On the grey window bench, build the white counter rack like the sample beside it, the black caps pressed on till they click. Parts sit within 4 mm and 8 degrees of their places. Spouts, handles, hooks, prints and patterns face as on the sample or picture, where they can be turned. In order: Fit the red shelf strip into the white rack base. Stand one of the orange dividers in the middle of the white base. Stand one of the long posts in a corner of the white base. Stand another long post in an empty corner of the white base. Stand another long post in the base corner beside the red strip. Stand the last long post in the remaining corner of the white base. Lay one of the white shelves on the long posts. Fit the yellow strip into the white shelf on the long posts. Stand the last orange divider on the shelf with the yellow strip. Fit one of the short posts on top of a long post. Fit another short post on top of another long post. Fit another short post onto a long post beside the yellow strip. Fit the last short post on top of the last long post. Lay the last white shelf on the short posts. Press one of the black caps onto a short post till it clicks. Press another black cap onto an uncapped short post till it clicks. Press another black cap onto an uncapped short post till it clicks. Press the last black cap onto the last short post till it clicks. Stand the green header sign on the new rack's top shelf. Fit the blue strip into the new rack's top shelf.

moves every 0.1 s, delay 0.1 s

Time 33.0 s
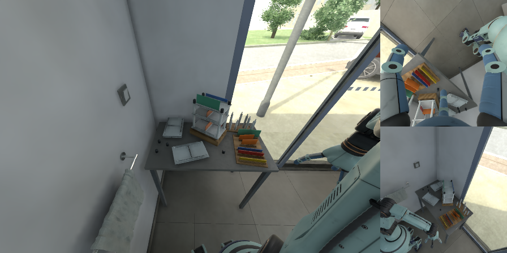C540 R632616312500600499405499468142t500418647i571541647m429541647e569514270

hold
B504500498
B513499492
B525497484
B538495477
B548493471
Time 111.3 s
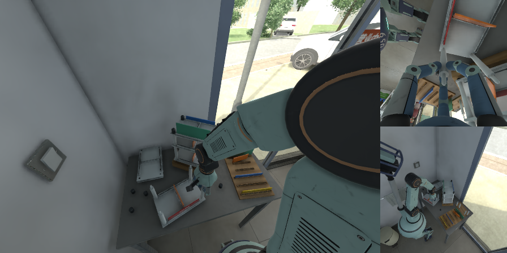C540 R518646313500600499477501597013t500487646i512507646m486508646e541513268

R500506500t500511495i486492492m514492492
R501508500
R500509500
R500510500
R500510500
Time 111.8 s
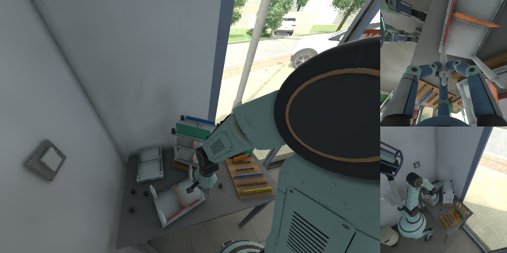C540 R518650313499600500477499597012t500487646i512507646m486508645e539514272

R500511499t500511494i485492491
R500512499t500513493i483491489m516490490
R500510500t500514492i481490488m518489488
R500508500t500514492i481489488m519489488
Ri481488488
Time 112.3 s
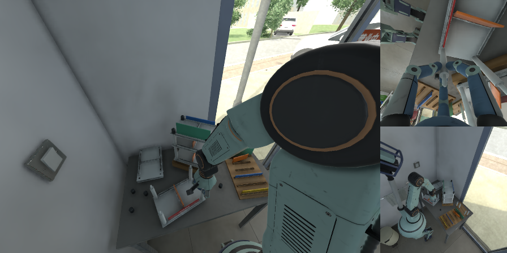C540 R518653313499600501477499597011t500488645i511507645m486508644e538515275

Rt500514493
R500504500
R500502500
R500502500
hold
hold
R500500500
hold
hold
hold
R500500500
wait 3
Rt500511495i486492492m514492493
R500501500t500503498i496498498m504498498
R500502501t500499500i501501500m499501500
Rt500497500i503502500m497502500
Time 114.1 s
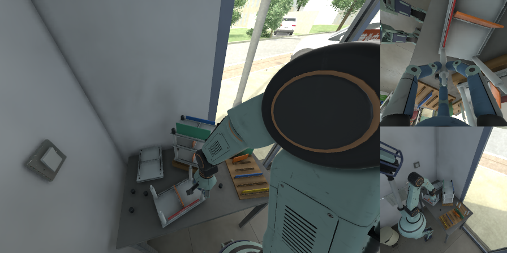C540 R518652313499600500477500597013t500487646i512507646m485508645e538515274

Rt500494500i505503500m495503500
Rt500479500i518510500m483510501
Rt500468500i526515500m474515501
Rt500463501i533519501m467519501
Rt500463500i534520500m465520500
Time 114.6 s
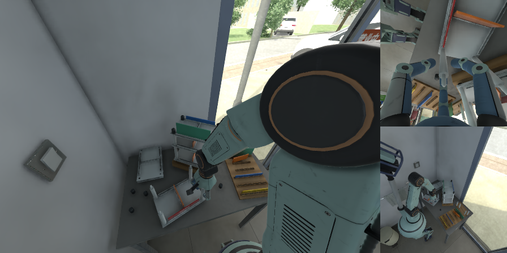C540 R518653313499600500477500597060t500461646i531518646m467519647e538515275

Rt500463500i535520500m468519500
Rm478513499
hold
hold
hold
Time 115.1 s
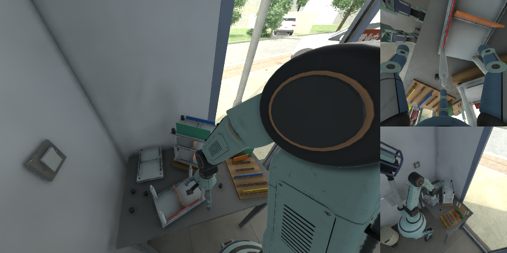C540 R518653313499600500477500597142t500418647i571541646m429541646e538515275

hold
hold
R500499500
R500493500
R498486501
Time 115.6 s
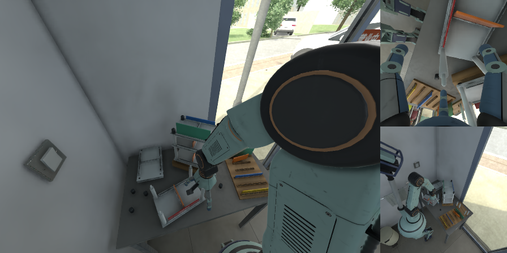C540 R518652313499600500477500597142t500418646i571541646m429541646e539515273

R490478505
R480473511
R468475518
R459480523
R455485525
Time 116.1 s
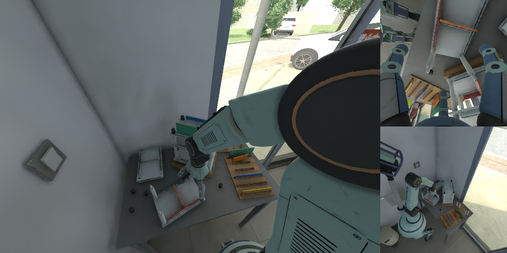C540 R505639321500600500477499597142t500418646i571541646m429541646e538514271

R455490525
R453495526
R453499526500500500500
R453505526
R455510525
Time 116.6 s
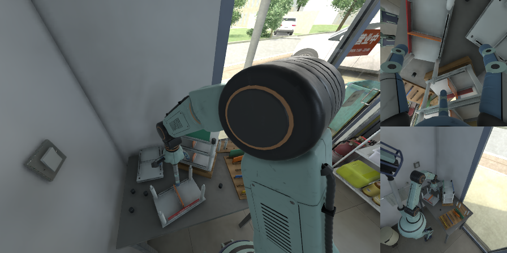C540 R479637335501600500477500597142t500418646i571541646m429541646e524522283

R456514525
R455517525
R457520524
R458523523
R460527522500501500500
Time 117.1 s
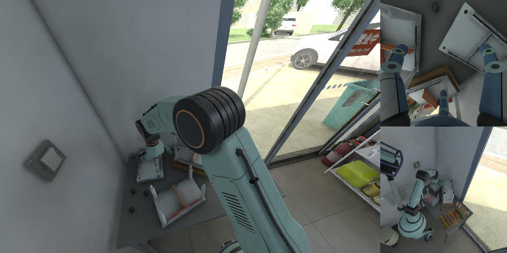C540 R456646348501600500477500597142t500418646i571541646m429541646e507539296

R462530521
R468534518
R477533514
R488527508
R496518503
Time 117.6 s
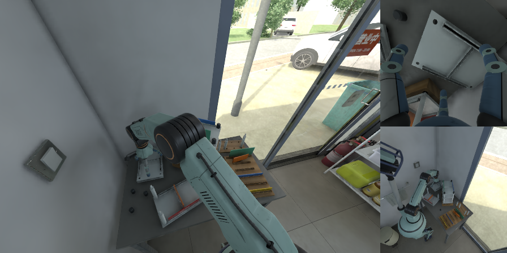C540 R441662357502600499478501598142t500418646i571541646m429541646e495559304

R499509500
R500502500
hold
hold
hold
Rt500495498i504503498m496503498
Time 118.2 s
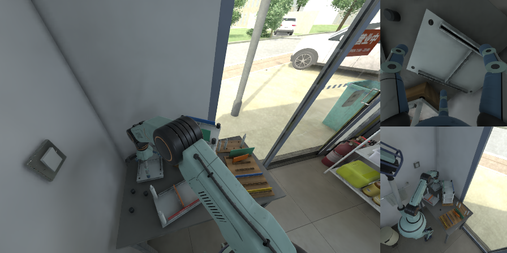C540 R440665357501600500478500598142t500418646i571541646m429541646e494560305

Rt500485491i513508492m487508492
Rt500478485i520512486m480512486
Rt500478483i520512484m480512484
Ri514508488m486508488
hold
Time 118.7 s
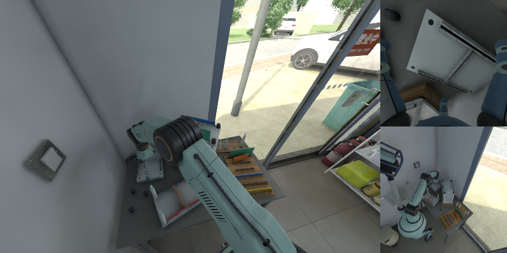C540 R440664357501600500478500598142t500393629i592554631m408554631e494560305

hold
hold
R500503500t500501500i499499501m501499501
R500507500t500504502i496497504m505497504
R500513500t500504503i496498503m503498503
R500519499500499500500t500505504i494496505m507496506
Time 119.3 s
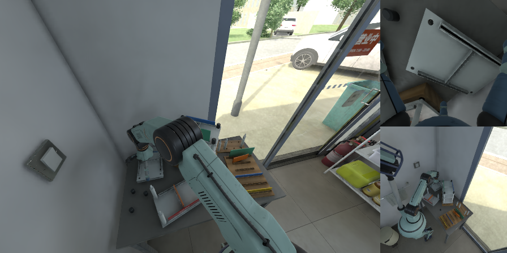C540 R440666357501600500478500598142t500393628i593554631m407553631e494561305

R500522499t500501501i499500500m501500500
R500520500t500505504i496497504m506497505
R500515500t500499500i502501499m498501498
R500509500i501501499
R500504500
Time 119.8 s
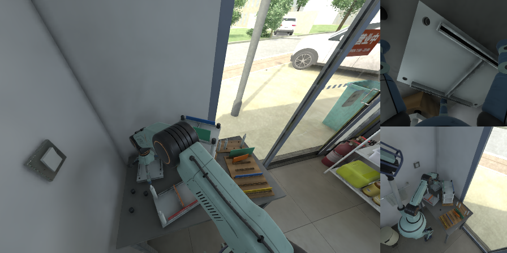C540 R440676357501600500477500597142t500397632i590552634m411551634e492567307

Rt500499499i501501498m498501498
hold
hold
Rt500506505i495497503m505497503
hold
Ri495497503m505497503
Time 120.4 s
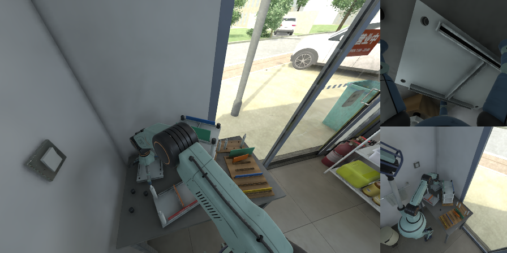C540 R440677357501600500477500597142t500398633i589552633m411551633e492567307

Rt500505504i495497504m505497504
Rt500505504i496497504m504497504
hold
Rt500505504i496498504m500501500
Rt500505503i498499501m499501499
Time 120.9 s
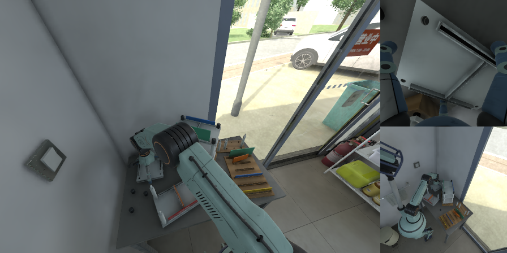C540 R440677357501600500477500597142t500405639i584548638m416548637e492567307

Rt500505503i499500500
Rt500505503
hold
Rt500503502
Rt500502501i501500500
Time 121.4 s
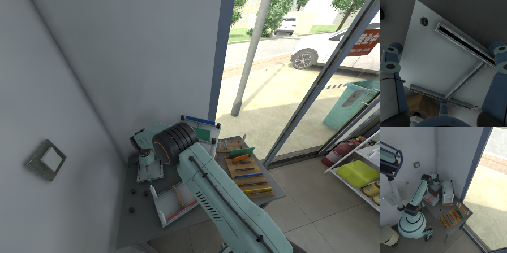C540 R440677357501600500477500597142t500412644i583548638m415549636e492567307

Rt500502501
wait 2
Rt500501501
hold
Rt500500499i493497504m506497504
Rt500507502i485492508m514492508
Rt500514504i477487510m522487511
Rt500515504i476487509m523488510
R500500500t500513504i477489509
R500497500
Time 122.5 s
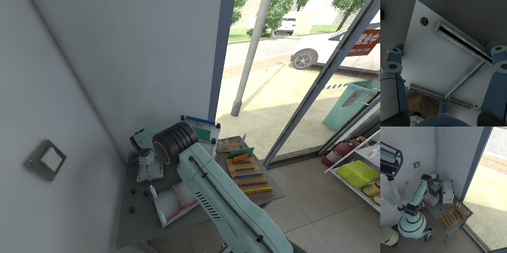C540 R440676357501600500477500597142t500418645i580544640m417546638e492566307

R500493500m523490509
R500490500
R500486500i478492508
R499482500
R498474497501502500500i477492508m522493509
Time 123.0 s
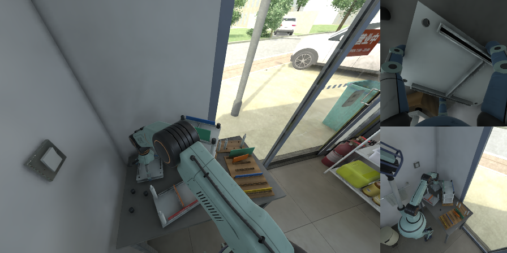C540 R440672356501600500477501597142t500420646i580543641m418544639e493563306

R497465492501504500500
R495461487500508501500
R494461481500512500500
R493464477500516500500i476492508m523493508
R494469473500519500500
